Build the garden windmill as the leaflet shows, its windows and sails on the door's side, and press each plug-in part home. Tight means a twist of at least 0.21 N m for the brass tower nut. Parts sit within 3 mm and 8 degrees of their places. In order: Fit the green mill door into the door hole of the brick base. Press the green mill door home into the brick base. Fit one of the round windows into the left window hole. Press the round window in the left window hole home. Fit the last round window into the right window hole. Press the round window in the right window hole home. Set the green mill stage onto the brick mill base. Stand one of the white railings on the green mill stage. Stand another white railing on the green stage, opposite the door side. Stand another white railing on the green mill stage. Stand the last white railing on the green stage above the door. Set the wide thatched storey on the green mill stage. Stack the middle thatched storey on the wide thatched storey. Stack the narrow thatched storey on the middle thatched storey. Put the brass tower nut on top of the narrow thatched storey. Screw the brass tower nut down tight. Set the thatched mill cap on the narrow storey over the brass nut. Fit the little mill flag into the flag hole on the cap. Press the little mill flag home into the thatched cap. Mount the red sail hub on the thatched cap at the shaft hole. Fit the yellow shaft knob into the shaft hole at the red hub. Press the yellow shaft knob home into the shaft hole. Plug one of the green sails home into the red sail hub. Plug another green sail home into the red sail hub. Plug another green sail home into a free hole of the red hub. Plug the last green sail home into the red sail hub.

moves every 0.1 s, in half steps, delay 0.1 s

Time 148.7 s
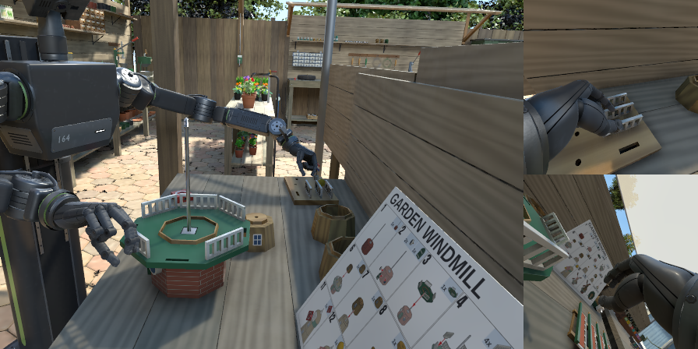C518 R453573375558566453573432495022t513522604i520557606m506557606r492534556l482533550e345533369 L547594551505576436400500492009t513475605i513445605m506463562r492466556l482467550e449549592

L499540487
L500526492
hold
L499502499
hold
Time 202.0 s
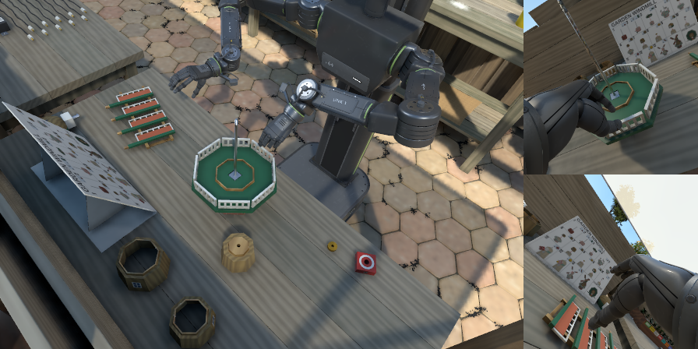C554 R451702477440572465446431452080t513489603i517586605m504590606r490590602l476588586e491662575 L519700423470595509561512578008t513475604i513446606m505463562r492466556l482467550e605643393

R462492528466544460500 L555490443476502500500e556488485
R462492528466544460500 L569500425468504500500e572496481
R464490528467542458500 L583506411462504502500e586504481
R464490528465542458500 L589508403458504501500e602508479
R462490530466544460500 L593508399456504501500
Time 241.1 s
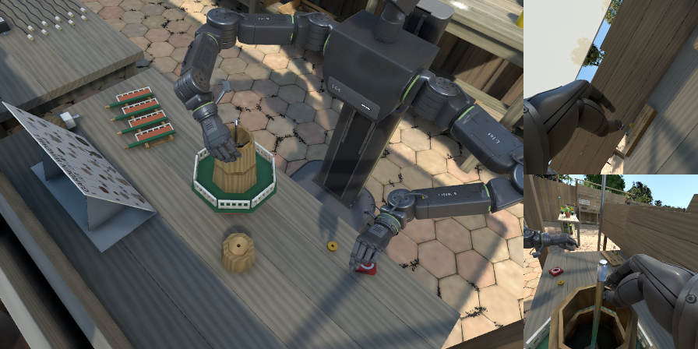C554 R498678392557582490507484402005t512530604i518547606m503547605r489547603l477543591e483651492 L574703328466566433565568534008t512475604i513446606m505463562r492466556l482467550e673658365

R500516500
R502512502
hold
hold
hold
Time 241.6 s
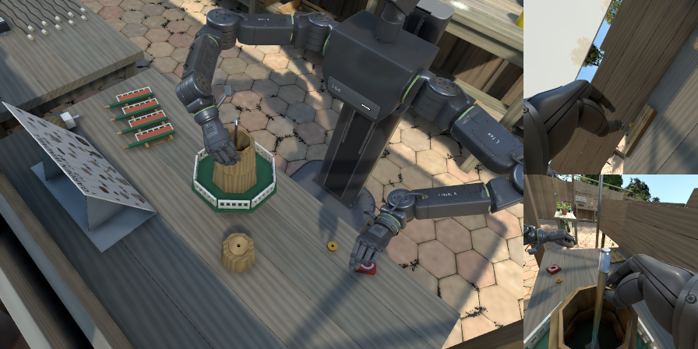C554 R498681391556582490505485401005t512530604i518547606m503547605r489547603l477543591e483652492 L574703328466566433565568534008t512475604i513446606m505463562r492466556l482467550e673658365

R500498502
hold
Rt504535480r501492496
R502502502
R502504502t501519492i499488495m500496498r501496498
Rt499500500i500499500m500500501r500501501
Rt499499500i500501500m500501500r500502501l500501500
Rt499499500i500502500m500502500r500502500l500502500
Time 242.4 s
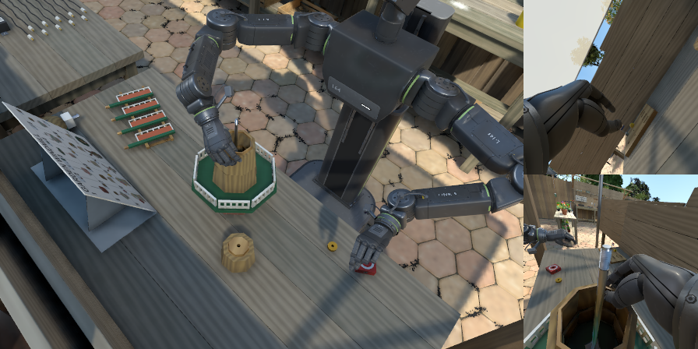C554 R498682391556582490505485401006t513528604i518548606m503548605r489547602l477543591e483652492 L574703328466566433565568534008t512475604i513446606m505463562r492466556l482467550e673658365

Rt500499499i500502499m500503499r500503500l500503500
Ri500503500m500503500r500503500l500504500
Rt500493500i500508500m500508500r500509499l499511500
Rt500494500r501508499l500512501
hold
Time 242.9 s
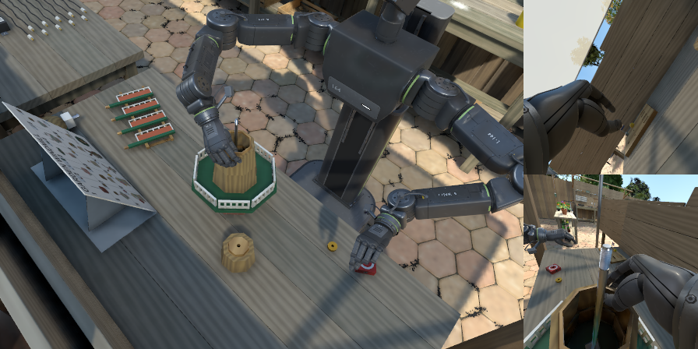C554 R498682391556582490505485401015t512525604i518552606m503552605r489552603l476549591e483652492 L574703328466566433565568534008t512475604i513446606m505463562r492466556l482467550e673658365

Rt500499500l501506500
Rr500501500
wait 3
Lt500502501i499497500m500500501
Lt500514502i499482500m499498508r500500503l500500501
Lt500534499i500466497m498477530r499492525l500500513
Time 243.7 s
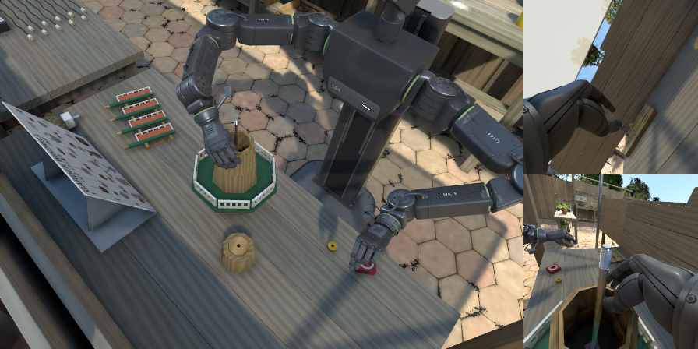C554 R498682391556582490505485401024t512521604i518557606m503557605r490558602l477560592e483652492 L574703328466566433565568534008t512476604i513446606m505463562r492466556l482467550e673658365

Lt499545491i503453488m497445533r496462541l497483534
Lt499540485i504464486m499432518r498434532l494447532
Lt499525486i505478488m500450501r499436509l492430507
Lt501512491i503490493m501477494r501461493l494447490
Lt501505495m500491495r501484493l499477486
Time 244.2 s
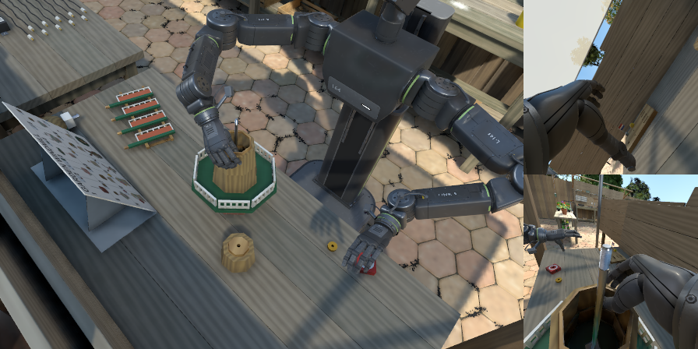C554 R498682391556582490505485401024t512521604i518557606m503557605r490558602l477560592e483652492 L574703328466566433565568534081t512526594i516395593m503399596r489409597l476421588e673658365

Lm500495497r500491495l500493492
R496484504 L488502506506496502500t500494504i500507505m500504503r500502503l502504504
R488458506 L464506512514488506500t500489508i500511508m500510508r500504504e454504475
R480436510500502502500e502470498 L436512521526480512500t500494506i500501501m500501500l501501501
R474426514498504506500e502464506 L410518529538472516500t500497502i500501500m500500499r500504503l501500500
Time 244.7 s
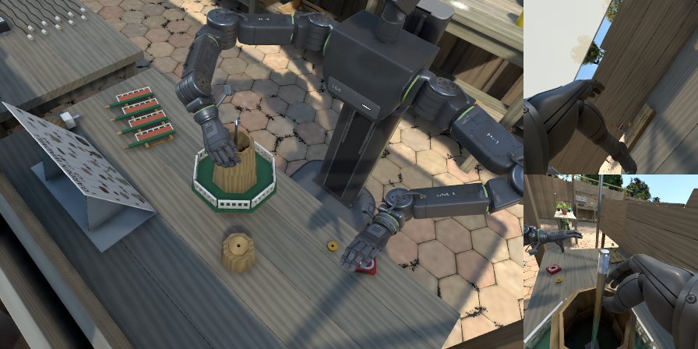C554 R497680392556582491505485401024t512521604i518557606m503557605r490558602l477560592e483651492 L572703328467568434563568538081t512526593i518396595m503395595r490395593l476402578e671658364

R470432524496510510500e500460522 L396522535546468519500t500502499i500504503m500503503r500504503l500501501
R470444534494514516500 L390524537548466519500t500500499i500505504m500503504l500502502
R463454550492522526500 L388526539548466519500t500498501i500504503m500504503
R459460563488530536500 L388524539548464521500t500497502m500503502e354512488
R453464575485538546500 L388524537548464521500t500498502
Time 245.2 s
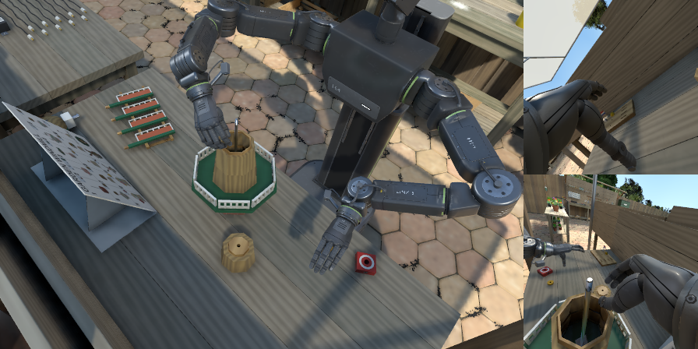C554 R491667396548586484499483402024t512521604i518557606m503557605r490558602l477560592e483643499 L551709335470582451543558569081t513523596i518400598m503398598r490400596l476403579e643659355

R451470583483542550500 L388524537548464521500t500498501
R451480583483542550500 L390526537550466521500i500502501m500501500e374516518
R453496579483540548500 L390526535550466521500t500501500i501500500e374494526
R455514571485538544500 L390526535548466521500t500500501i501500500e376478534
R459534567485534542500 L390524533548466521500i500499500e375476544
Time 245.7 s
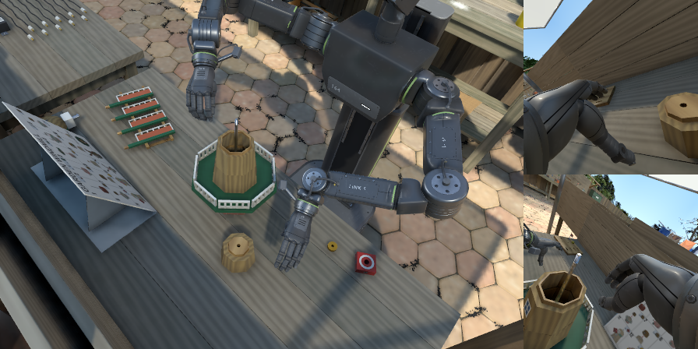C554 R479662412509593465479468408024t512521604i518557606m503557605r490558602l477560592e486639523 L527715343467591474515532594081t513520598i518402599m503401600r490400597l476403579e616662357

R461554564488534540500 L400522531544468521500t500499500
R461576564488534540500 L414518527538472516500
R461594562487534542500 L440514519528480512500e444516533
R459608561487534542500 L468508512516488508500e466510522
R459614561485534544500 L490502504
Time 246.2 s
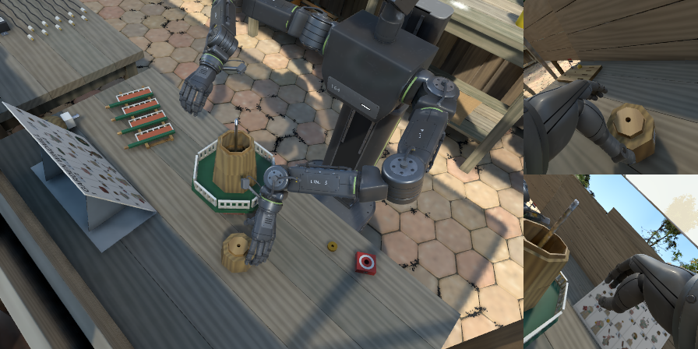C554 R468675426473587459468452418024t512521604i518557606m503557605r490558602l477560592e490648538 L506720349459591494491503600081t513520598i518401599m503401599r490400597l476403579e595661365

R461616562485534542500
R465608558488532540500
R469594550488526536500
R480566536492520528500
R490536520
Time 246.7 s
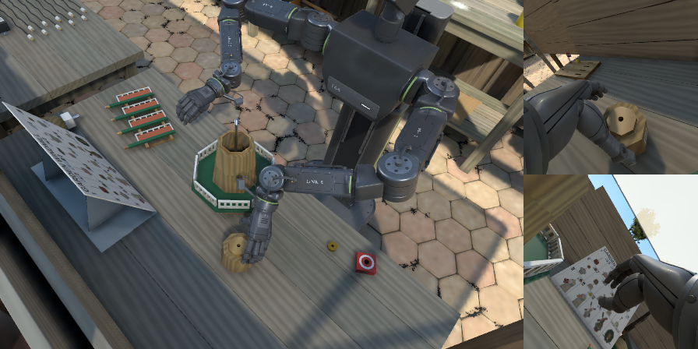C554 R459698438441571463466436431024t512521604i518557606m503557605r490558602l477560592e492659543 L505720350458590495488500599081t513520598i518401599m503401599r490400597l476403579e593661366

hold
hold
hold
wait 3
R504496498
hold
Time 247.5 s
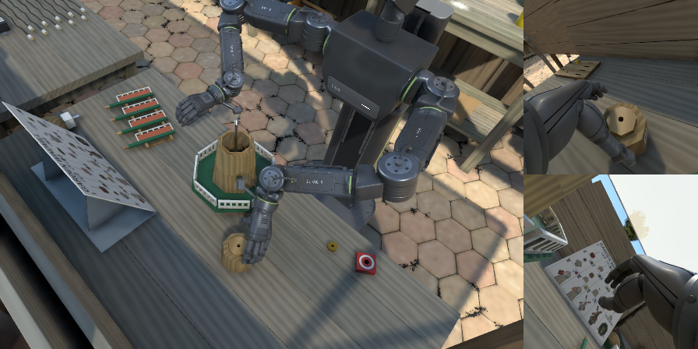C554 R457703441434566464468432434024t512521604i518557606m503557605r490558602l477560592e492661542 L505720350458590495489500599081t513520598i518401599m503401599r490400597l476403579e594661366

hold
hold
L498516498
L496534498
L492548498
L492548500
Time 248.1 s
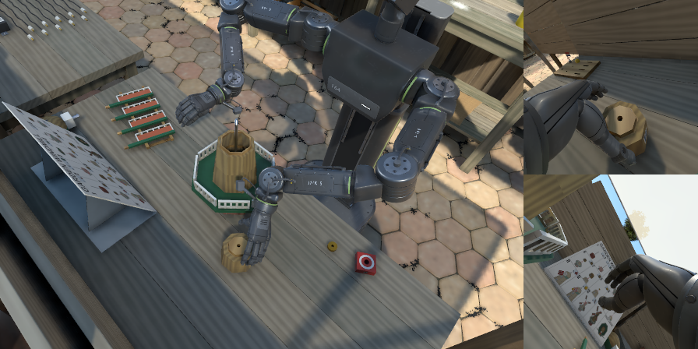C554 R457702440434566464468432434024t512521604i518557606m503557605r490558602l477560592e492660542 L504723350458591495488500599081t513520598i518401599m503401599r490400597l476403579e593663367

L494546500
L496540500500500500500
L498528500
hold
R502498500
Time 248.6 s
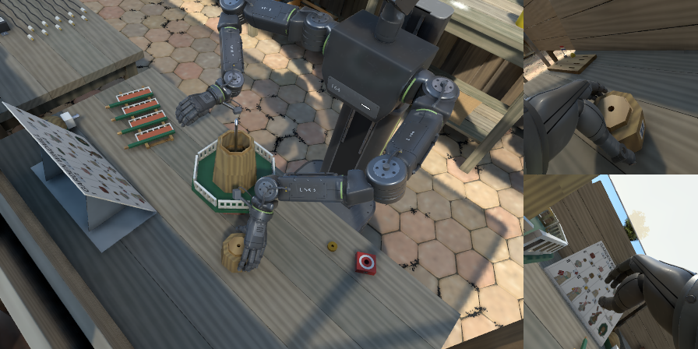C554 R457702440434566464468432434024t512521604i518557606m503557605r490558602l477560592e492660542 L502732350458591495489500599081t513520598i518401599m503401599r490400597l476403579e590669370

hold
hold
Lt500496503i500507504m500504503r500506503l500505504
hold
Lt500496502i500507504m500504503r500505503
Li500506503m500505503r500504503l500505504
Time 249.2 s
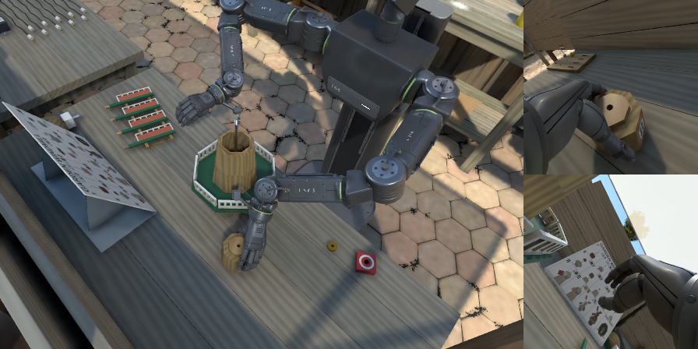C554 R457702440434566464468432434024t512521604i518557606m503557605r490558602l477560592e492660542 L502733350458591495489500599081t512517600i518407602m503404602r490405599l476408583e590669370

Lt500497501i500501501m500505503r500504502l500506504
Lt500502499m500505502r500505502
Lm500506501r500506501l500503502
Lm500505500l500503501
Lm500505500r500505500l501503502
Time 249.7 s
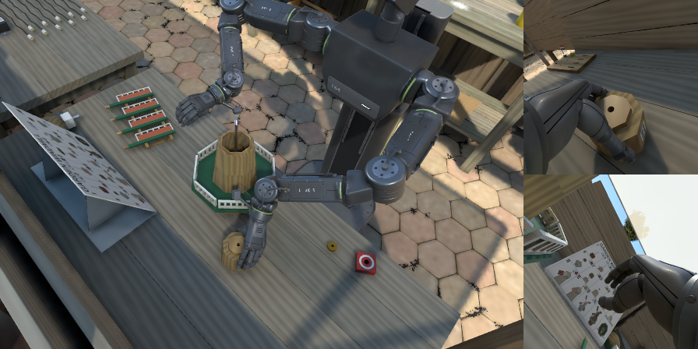C554 R457702440434566464468432434024t512521604i518557606m503557605r490558602l477560592e492660542 L502733350458591495489500599081t513518600i518408603m503412605r490412602l476414587e590669370

Lm500505500r500505500l501500500
Lm500505500r500505500l500498499
Lt500492503i500506502m500502500r500501500l500501500
Lt500474506i500515504m500506501r500503501l500503502
Lt501458504i499522504m500511500r500506501
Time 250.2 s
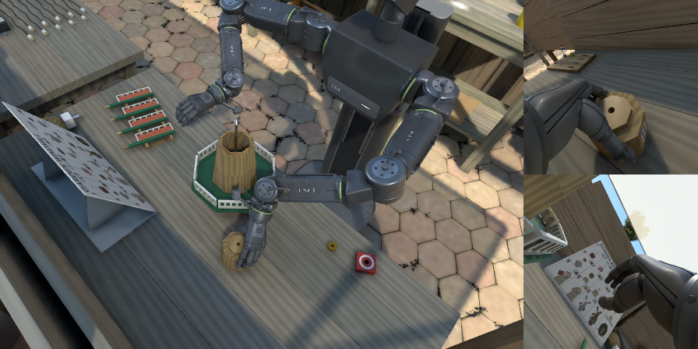C554 R457702440434566464468432434024t512521604i518557606m503557605r490558602l477560592e492660542 L502733350458591495489500599081t513516600i518411604m504416605r490416602l477417589e590669370

Lt500455502i499525504m500514500r500508501
Lt499458501i499526504m500515500
Li499527504
hold
Li498526504m500516499r501507501
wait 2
L502470500t497460500r502508501e500478496
L502436500500502500500e502460490
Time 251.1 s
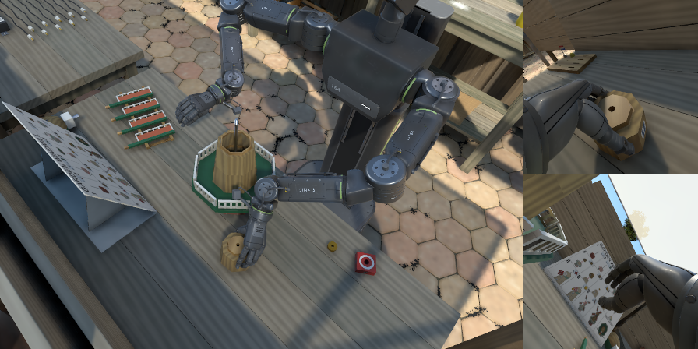C554 R457702441434566464468432434024t512521604i518557606m503557605r490558602l477560592e492660542 L502732350458591495489500599081t514511603i518410604m503415605r489417602l477418589e590669370

L502394504500504500500e510436484
L502370510500508500500e514418482
L502356514500512500500e514402488
Re498496496 L502352514500514500500t497461500e514388496
L500352516500514500500i498525503m501518499e514386504
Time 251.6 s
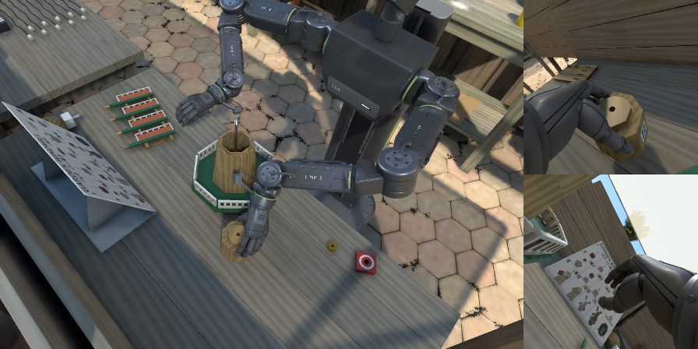C554 R457702440434566464468432434024t512521604i518557606m503557605r490558602l477560592e492661542 L502713351458591497492500600081t512509603i518413605m503415605r489418603l477418589e592656367

L500352516500514500500e514388512
L502352516500514500500e516402514
L502352516500516500500e518404520
L502352516500516500500t501463500i498523503r502507500e518416522
L502354516500516500500e514418528
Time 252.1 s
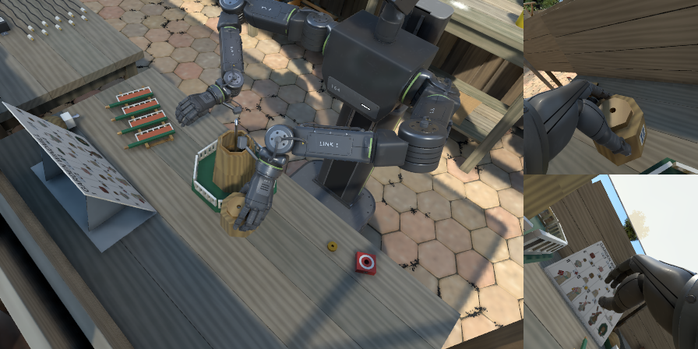C554 R457702440434566464468432434024t512521604i518557606m503557605r490558602l477560592e491660542 L502682354458591501503500600081t510510603i518415605m503416605r489419603l477418589e596633368

L502354516500514500500e512424532
L500354516500514500500t502463500e508432534
L500356520500518500500e508438536
L500362526500524500500e506444536
L500376532500532500500t501464500i497523503m500519499r503508500e506456530
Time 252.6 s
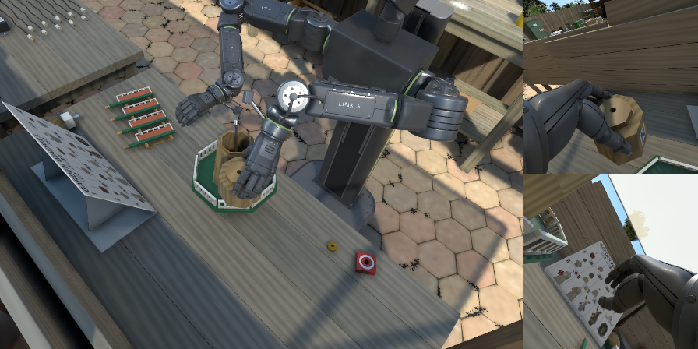C554 R457702440434566464468432434024t512521604i518557606m503557605r490558602l477560592e491660542 L501652358459591506514500599081t512509603i518414605m503415605r489419602l477418589e599617375

L500394538500538502500e506472518
L497418546500544502500e504486510
L497438552500548502500e504496502
L495456560500556500500t500465500r502506501e500504496
L495470566500562500500e498512490
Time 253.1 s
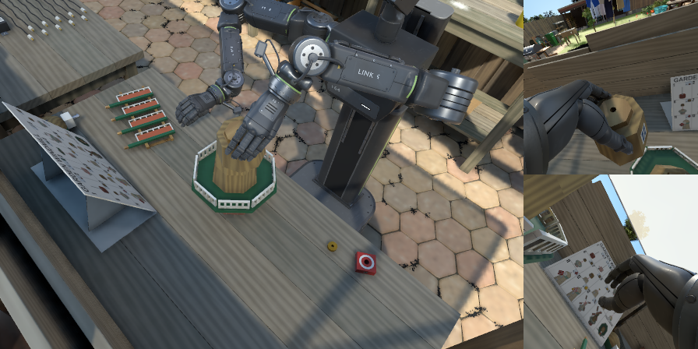C554 R457702440434566464468432434024t512521604i518557606m503557605r490558602l477560592e491660542 L500631366462591517540500592081t513509603i518415605m503416606r489419602l477418589e601611379

L493482572502568500500e492520488
L493490574502570500500r503508500e486526488
L493496574502570500500e478530490
L493502572502570500500e472532494
L493510570502566500500e468534498
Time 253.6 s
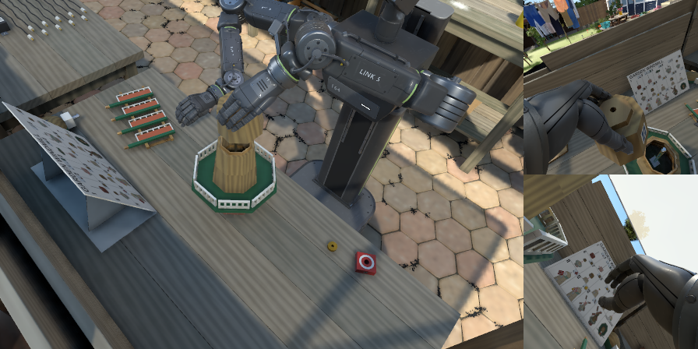C554 R457702440434566464468432434024t512521604i518557606m503557605r490558602l477560592e491660542 L498627382474591533578499563081t513509603i518415605m503416606r489420603l477418589e599614377

L493522568502564500500t498466500e464538500
L493538566500560502500e464546496
L493552562500558502500e466548496
L495562554500550500500
L497566544502540500500
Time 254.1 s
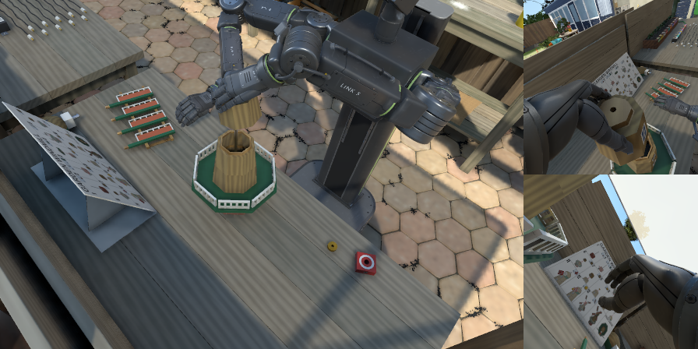C554 R457702440434566464468432434024t512521604i518557606m503557605r490558602l477560592e491660542 L497633396492591541598499522081t513509603i518415605m503416606r489420602l477418589e593622376

L500574530502528500500
L502584518
L504588506
L504582500500502500500
L504556500
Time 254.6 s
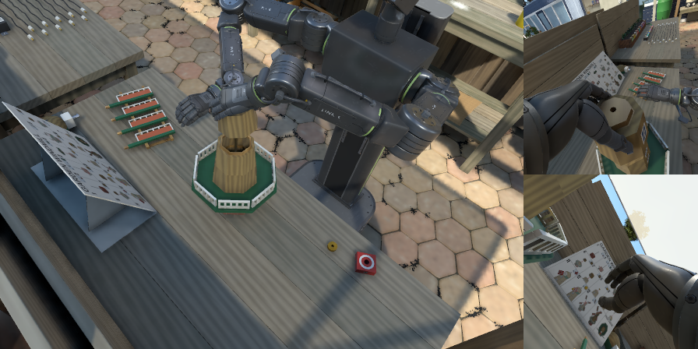C554 R457702440434566464468432434024t512521604i518557606m503557605r490558602l477560592e491660542 L496649402500591542600499502081t513509603i518415605m503416606r489420602l477418589e591632373

hold
L504508500
hold
Lt497466500m501519500r503508501
L504498500
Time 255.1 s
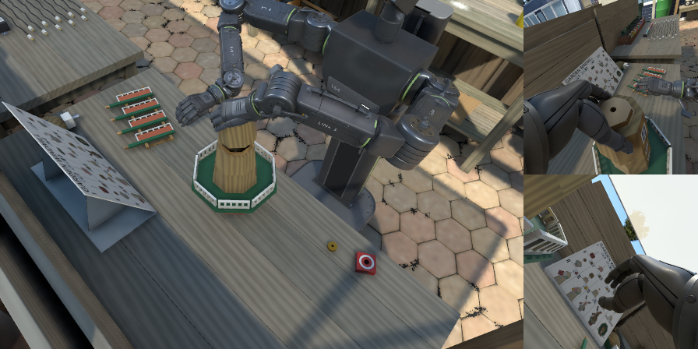C554 R457702440434566464468432434024t512521604i518557606m503557605r490558602l477560592e491660542 L496657402500591542600499502081t513509603i518415605m503416606r489420602l477418589e591636371

hold
L504498500500500502500
L506496500502498508500
L508496500504496516500
L510496500506496522500
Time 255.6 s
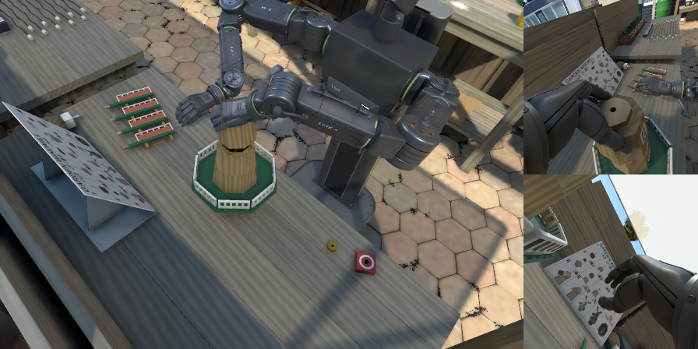C554 R457702440434566464468432434024t512521604i518557606m503557605r490558602l477560592e491660542 L496657402499591542600500502081t512509603i518415605m503415606r490419603l477418589e592636370

L510496498506496522500
L508498498506498516500
hold
hold
hold
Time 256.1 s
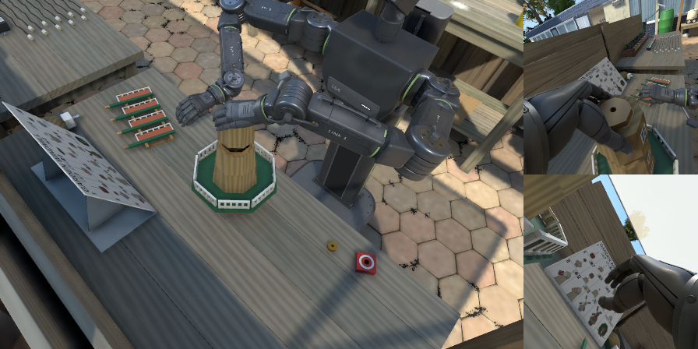C554 R457702440434566464468432434024t512521604i518557606m503557605r490558602l477560592e491660542 L497656402487588546599512504081t512509603i518415605m503415606r490419603l477418589e597639366

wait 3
L504500502500498502500
L504504502
L504510502
L504514500500498500500
L504518500
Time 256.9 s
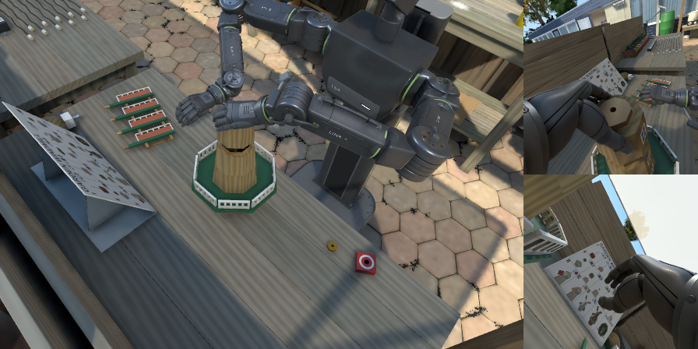C554 R457702440434566464468432434024t512521604i518557606m503557605r490558602l477560592e491660542 L497657402486588546599513505081t512509603i518415605m503415606r490419603l477418589e597640366

L504516500
L504512500
hold
hold
hold
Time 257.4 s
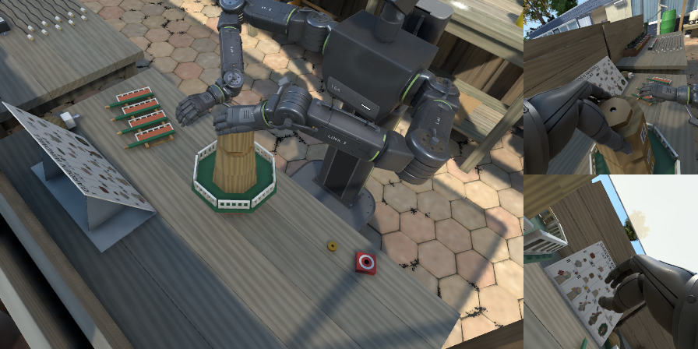C554 R457702440434566464468432434024t512521604i518557606m503557605r490558602l477560592e491660542 L497660402486588546599513506081t512509603i518415605m503415606r490419603l477418589e598641365

hold
Lt499466500i497522503
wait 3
L504508500
L504520500
L504528500
L504530500t499473502i498517503m501515500r502506501
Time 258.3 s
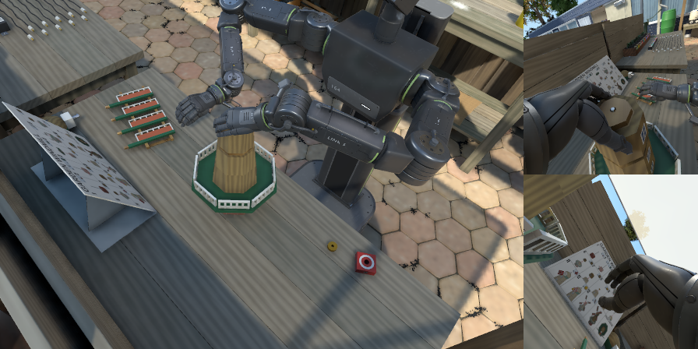C554 R457702440434566464468432434024t512521604i518557606m503557605r490558602l477560592e491660542 L497663402486588545599513506081t512509603i517415605m503415606r490419603l477418589e598642365

L504520500t500491502i499505502m500505501r501502500
Lt500501500i500499500m500499500r500499500
Lt500501500i500499500m500499500r500499500l500499499
Lt500501500i500498499m500498500r500498500l500498499
Li500497499m500498499r500497500l500497499
L502500500t500503499i500494497m500494497r500492499l500494496
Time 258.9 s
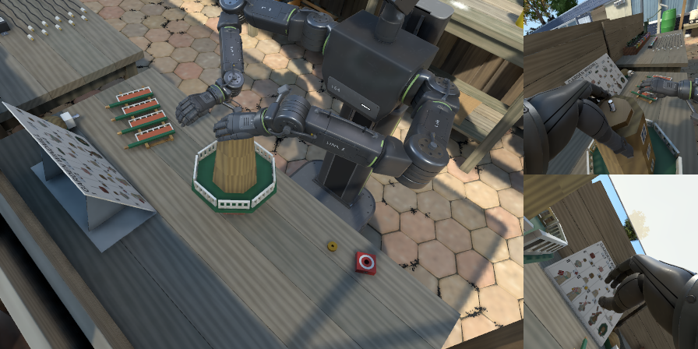C554 R457702440434566464468432434024t512521604i518557606m503557605r490558602l477560592e491660542 L497666402485588546599513506081t512513602i518413605m503413606r489417603l477417588e598644364

Lt498508495i500486492m500489494r500486495l500490493
Lt500508495i500487492l500490493
Lt501504497i500491495r500492496l499491494
Lt502499500i500497497
hold
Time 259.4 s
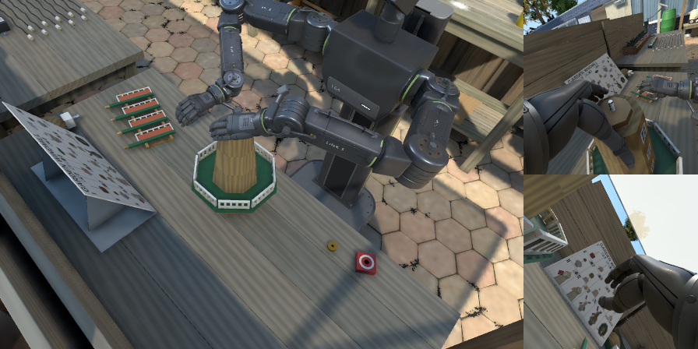C554 R457702440434566464468432434024t512521604i518557606m503557605r490558602l477560592e491660542 L497666402486588546599513506081t512521598i518402600m503402601r489403598l477407582e598644364

hold
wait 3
Rt500499500i499502500
Rt500493502i498509502m500493495r500496498l500499500
Rt500482502i497520501m501484482r501482487l502488496
Rt500474499i496526498m502480467r502477473l505475483
